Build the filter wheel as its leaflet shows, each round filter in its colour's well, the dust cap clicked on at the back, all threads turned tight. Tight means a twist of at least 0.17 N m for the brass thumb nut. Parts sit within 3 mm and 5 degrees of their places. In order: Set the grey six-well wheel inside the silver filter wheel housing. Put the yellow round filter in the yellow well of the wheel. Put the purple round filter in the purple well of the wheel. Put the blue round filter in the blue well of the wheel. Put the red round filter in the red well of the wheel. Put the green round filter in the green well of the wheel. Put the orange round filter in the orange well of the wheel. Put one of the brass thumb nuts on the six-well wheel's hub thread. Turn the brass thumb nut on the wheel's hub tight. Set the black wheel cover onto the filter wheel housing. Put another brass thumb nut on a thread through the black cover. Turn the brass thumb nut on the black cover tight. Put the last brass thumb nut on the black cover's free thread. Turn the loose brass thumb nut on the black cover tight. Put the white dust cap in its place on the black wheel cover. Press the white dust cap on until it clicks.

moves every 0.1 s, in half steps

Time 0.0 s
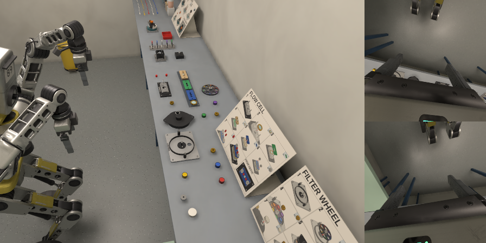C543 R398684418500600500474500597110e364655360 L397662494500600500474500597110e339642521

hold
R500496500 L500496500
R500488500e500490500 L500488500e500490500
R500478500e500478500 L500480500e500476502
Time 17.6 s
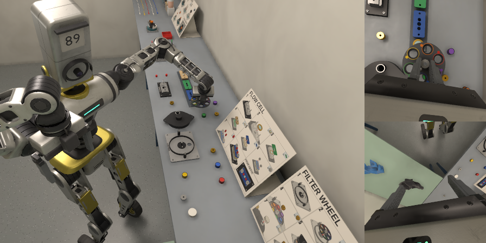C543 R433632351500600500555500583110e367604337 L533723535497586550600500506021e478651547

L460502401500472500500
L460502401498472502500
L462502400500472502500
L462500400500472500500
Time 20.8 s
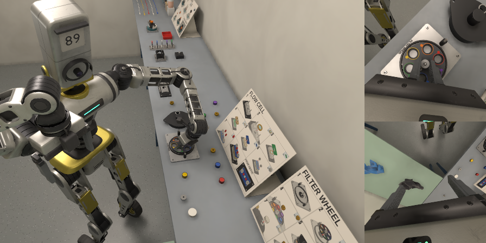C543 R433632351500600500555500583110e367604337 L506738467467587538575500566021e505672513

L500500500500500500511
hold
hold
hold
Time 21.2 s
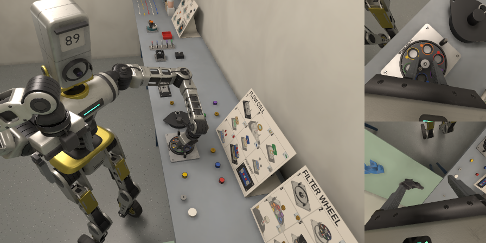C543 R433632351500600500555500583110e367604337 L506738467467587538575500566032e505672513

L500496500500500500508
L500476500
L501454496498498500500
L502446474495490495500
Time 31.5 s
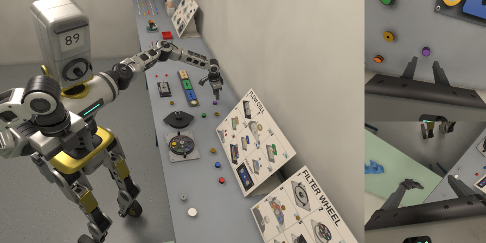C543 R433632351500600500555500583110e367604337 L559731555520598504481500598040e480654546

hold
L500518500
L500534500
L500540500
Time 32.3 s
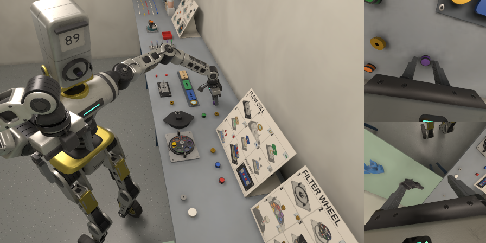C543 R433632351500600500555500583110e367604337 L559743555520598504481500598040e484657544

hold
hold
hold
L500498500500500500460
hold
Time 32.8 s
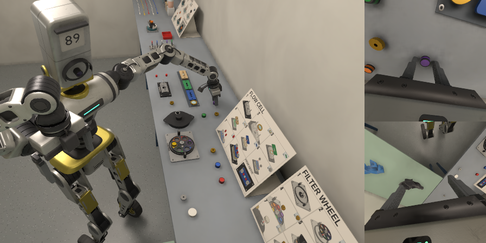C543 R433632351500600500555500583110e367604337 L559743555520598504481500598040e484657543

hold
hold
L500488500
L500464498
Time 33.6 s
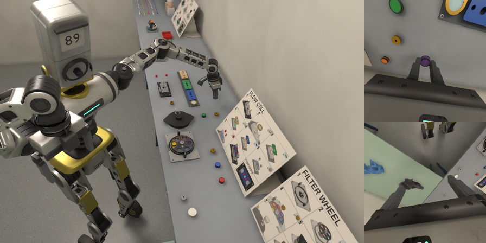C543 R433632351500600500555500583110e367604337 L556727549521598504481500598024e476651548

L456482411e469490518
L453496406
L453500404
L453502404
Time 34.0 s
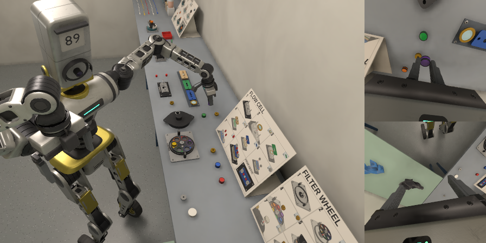C543 R433632351500600500555500583110e367604337 L546725529521598505481500598024e471649551

L453502404
L453502404
L455500405
L455500405
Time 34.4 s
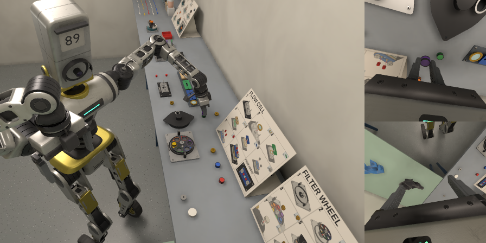C543 R433632351500600500555500583110e367604337 L536725507521598504481500598024e473649550

L453502404
L453500406
L455500407
L455500405
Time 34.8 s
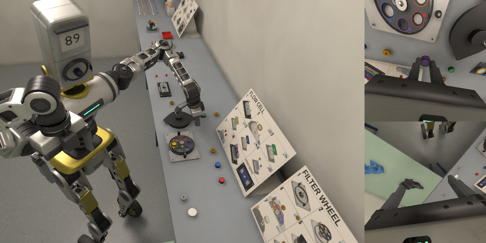C543 R433632351500600500555500583110e367604337 L526725486521598504481500598024e481653545

L456508409
L459520419
L472532443
L488542474
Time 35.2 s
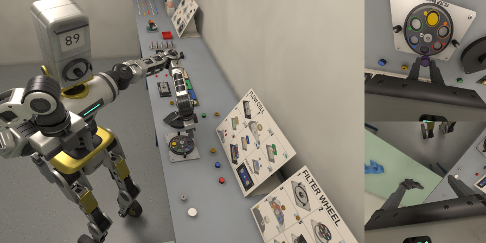C543 R433632350500600500555500583110e367604337 L518729469521598504481500598024e492661536

L497536493e510504489
L500518500e505496495
hold
hold
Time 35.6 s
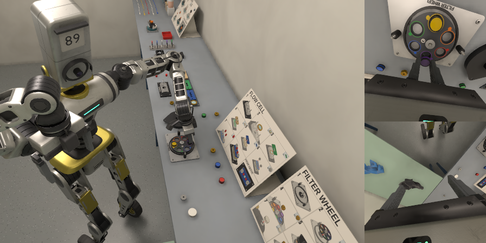C543 R433632351500600500555500583110e367604337 L518734468520598504481500598024e493662535

hold
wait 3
L500504500
L498510502
L498514500
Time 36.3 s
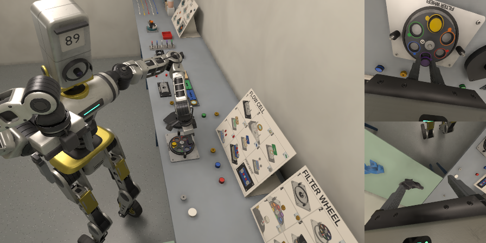C543 R433632351500600500555500583110e367604337 L517735468520598504481500598024e493662535

L500518500
L502520500
L500518500
L500510500
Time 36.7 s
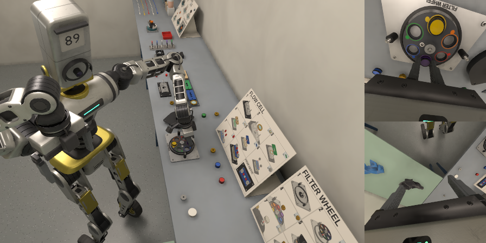C543 R433632351500600500555500583110e367604337 L517739468520598504481500598024e493663534

hold
hold
hold
L500502500500500500510
L500502500500500500506
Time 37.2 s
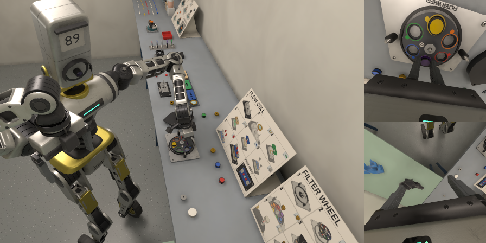C543 R433632351500600500555500583110e367604337 L517739468520598504481500598028e493663534

hold
hold
L500496500500500500504
L500478500
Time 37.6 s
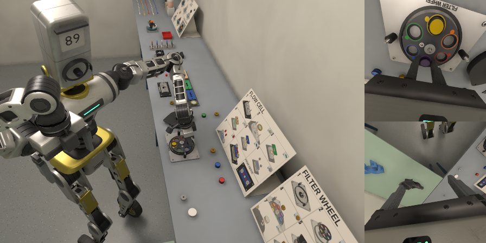C543 R433632351500600500555500583110e367604337 L517739468520598504481500598031e493663534

L505458497500502500509
L516446484500510502500
L531446470499518506500
L542466458499524508500
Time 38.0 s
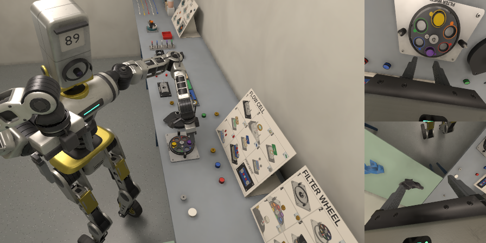C543 R433632351500600500555500583110e367604337 L521728465518598502488500599040e495662533

L547488450501530508500
L550498447501532508500
L552500447501532510500
L552500449501532510500
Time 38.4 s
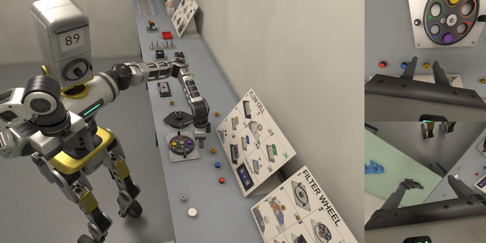C543 R433632351500600500555500583110e367604337 L532727454511599499511500599040e502665522

L549500450501532508500
L549500450501532508500
L549500450503530508500
L549504452503530507500
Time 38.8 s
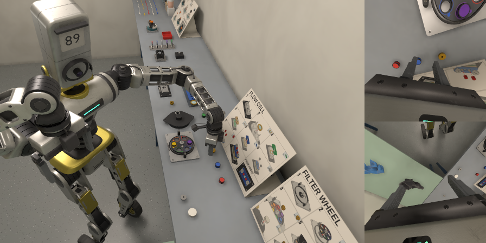C543 R433632351500600500555500583110e367604337 L543727443503600499535500594040e508667507

L544508458503528507500
L530520472501518504500
L514530488502508500500e504504474
L505522497
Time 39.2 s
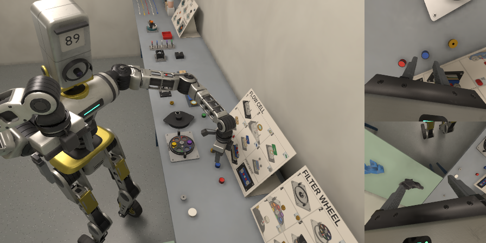C543 R433632351500600500555500583110e367604337 L550731436500600500548500588040e511669496

L502506500
hold
L500500500
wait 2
L500518500
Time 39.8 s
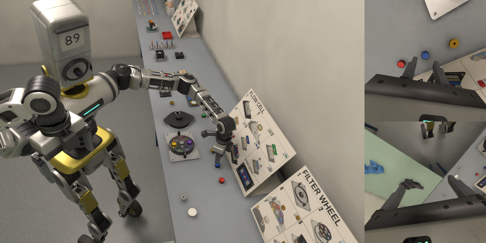C543 R433632351500600500555500583110e367604337 L550732436500600500548500588040e511669496

L500534500
L500542502
L500538502
L500532502
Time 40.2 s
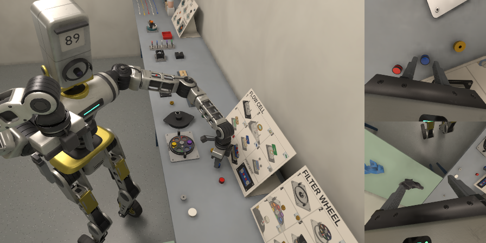C543 R433632351500600500555500583110e367604337 L550741436500600500548500588040e510672495

L500524500
L500514500
hold
hold
hold
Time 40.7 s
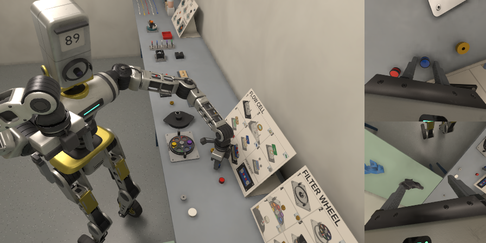C543 R433632351500600500555500583110e367604337 L550743436500600500548499588040e510674494

L500498500498500500460
hold
L500500500
hold
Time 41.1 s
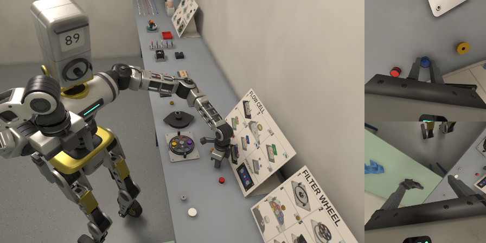C543 R433632351500600500555500583110e367604337 L550743436500600500548500588024e510674495

L500488500
L500464500
L491438505500506500500
L475422517502512500500
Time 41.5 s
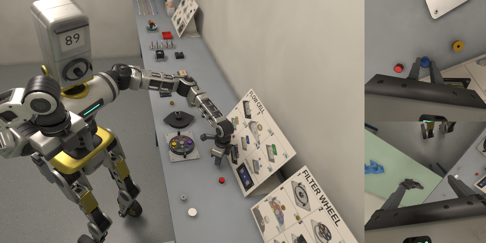C543 R433632351500600500555500583110e367604337 L549736437501600499550500587024e510671497

L456430528502522500500
L438458540500530502500e489472565
L427482546500534502500
L424494548500536502500
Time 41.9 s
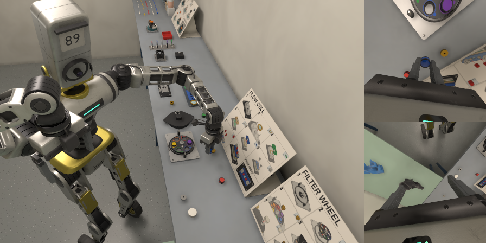C543 R433632351500600500555500583110e367604337 L537725445501600500566500575024e507665511

L424500548500538502500
L424502548500538502500
L427510544502534502500
L434522541502532500500
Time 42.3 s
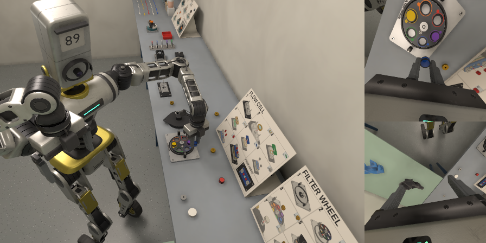C543 R433632351500600500555500583110e367604337 L520726455500600500584500554024e501663524

L451536531500524500500
L476544515
L493538503500502502500
hold
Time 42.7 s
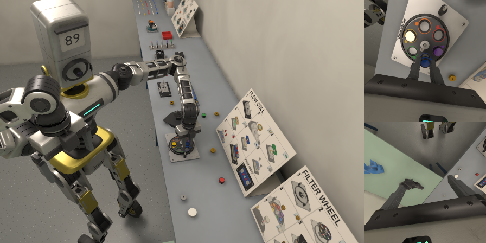C543 R433632351500600500555500583110e367604337 L513734459500600500590500544024e498665528

hold
L500500500
hold
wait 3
L500504500
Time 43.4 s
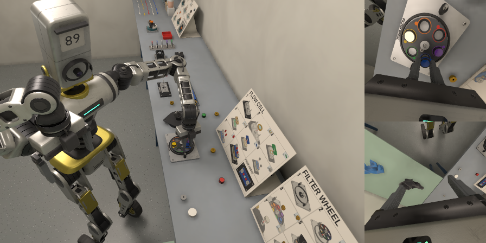C543 R433632351500600500555500583110e367604337 L513734459500600500590500544024e498665528

L502508498
L502514498
L500518500
L500518502
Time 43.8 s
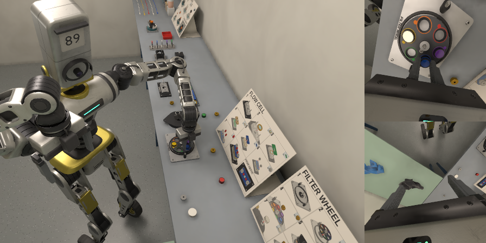C543 R433632351500600500555500583110e367604337 L514738459500600500590500544024e498666527

L500516500
L500510500
L500504500
hold
hold
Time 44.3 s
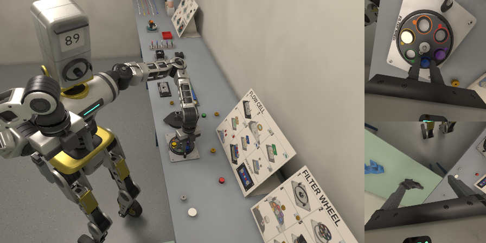C543 R433632351500600500555500583110e367604337 L514739459500600500590500544024e498667527

L500502500500500500510
L500502500500500500506
hold
hold
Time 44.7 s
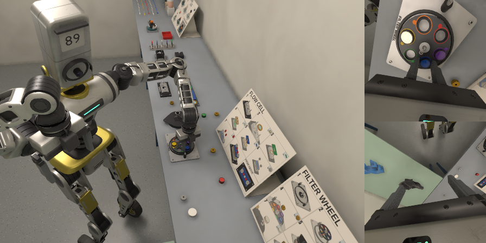C543 R433632351500600500555500583110e367604337 L514740459500600500590500544030e498667527

L500486500500500500510
L500464500
L510446487500494500500
L527442469500484500500
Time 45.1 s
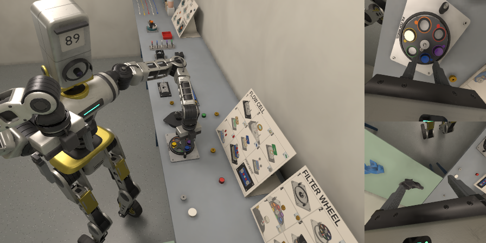C543 R433632351500600500555500583110e367604337 L514733458500600500589500546040e499665527

L544456450500476500500e531494452
L553480437500470500500
L558496432500466500500
L561500430500464500500
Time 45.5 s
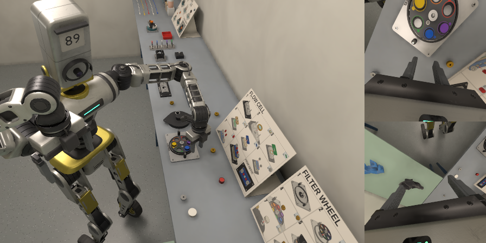C543 R433632351500600500555500583110e367604337 L526727445500600500577500564040e506666514

L560500432500464498500
L561500430500464498500
L561500430500464500500
L558500432500466500500
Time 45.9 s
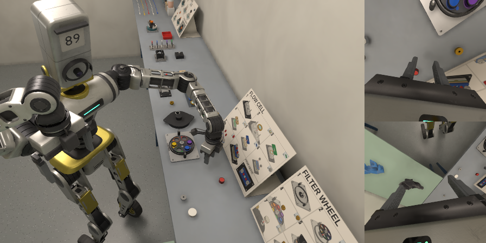C543 R433632351500600500555500583110e367604337 L539727430499600500556500583040e511668496

L558502434500466498500
L558502434498468498500
L546512448498474498500
L526528471500484498500
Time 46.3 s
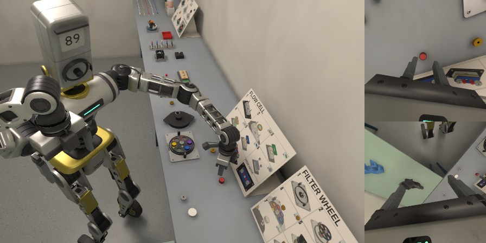C543 R433632350500600500555500583110e367604337 L551728416499600500535500594040e511669476

L512530490
L505516497
hold
hold
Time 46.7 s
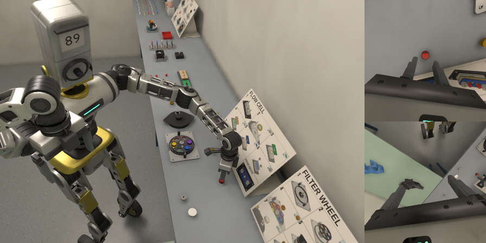C543 R433632351500600500555500583110e367604337 L552732415500600500532500595040e510670473

hold
hold
L500518500
L500534500e497508495
L500540500
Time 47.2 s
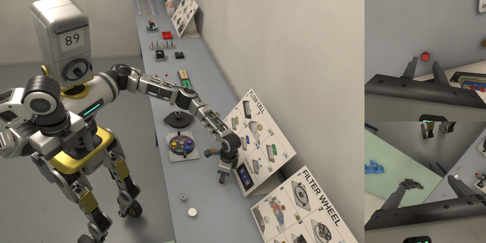C543 R433632351500600500555500583110e367604337 L552736415500600500533500595040e510672472

L500538500
L498534500
L500524500
L500512500
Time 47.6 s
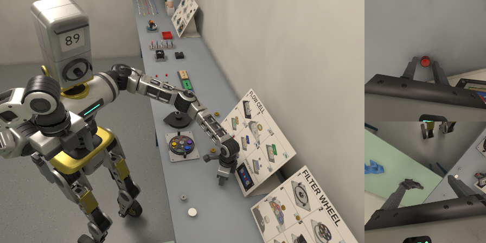C543 R433632351500600500555500583110e367604337 L552743415500600500533500595040e509675470

L500504500
hold
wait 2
L500498500500500500460
hold
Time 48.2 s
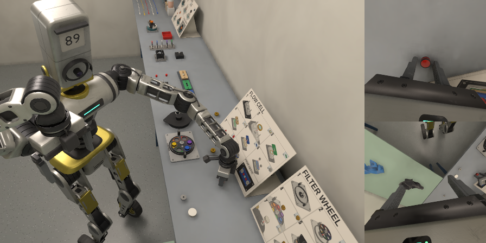C543 R433632351500600500555500583110e367604337 L552743414500600500533500595028e509675470

hold
hold
L500488500
L500462500
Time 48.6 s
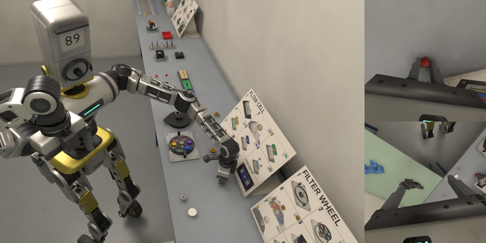C543 R433632351500600500555500583110e367604337 L552742415500600500533500595024e509674471

L495438509
L484422526
L469432548
L451458572e506480602
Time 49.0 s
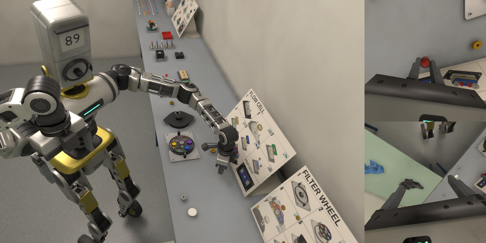C543 R433632351500600500555500583110e367604337 L549727420501600500533500595024e512669482

L441482585
L439496588
L439502590
L439502590
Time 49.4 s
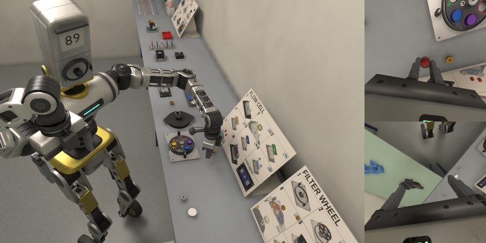C543 R433632351500600500555500583110e367604337 L536725439501600500533500595024e509667506

L439502590
L439502590
L439502590
L439502590
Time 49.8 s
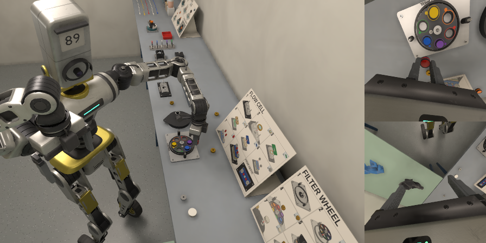C543 R433632351500600500555500583110e367604337 L522725459501600500533500595024e499663527

L441508585
L447522577
L462536555
L482546526
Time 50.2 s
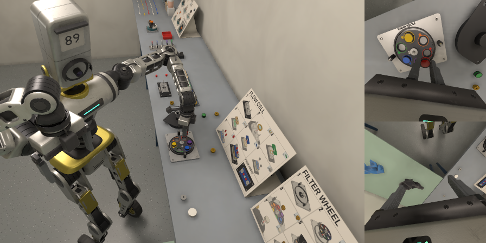C543 R433632351500600500555500583110e367604337 L511729475500600500533500595024e487657541

L497538506
L502518500
hold
hold
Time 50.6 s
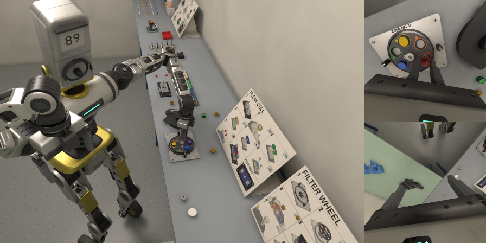C543 R433632351500600500555500583110e367604337 L510734476500600500533500595024e487658541

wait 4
L500504500
L500508498
L500514498
L500518500
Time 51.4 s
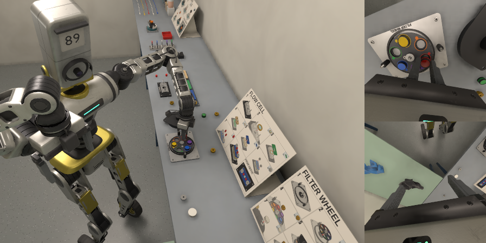C543 R433632351500600500555500583110e367604337 L510736476500600500533500595024e488659540

L500520502
L500518500
hold
hold
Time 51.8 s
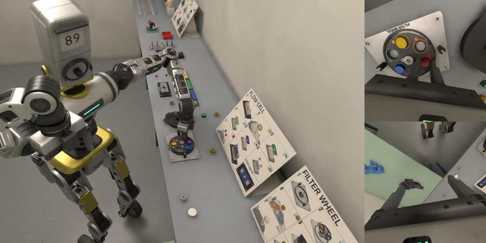C543 R433632351500600500555500583110e367604337 L510740476500600500533500595024e488660540

hold
L500502500500500500510
L500502500500500500506
hold
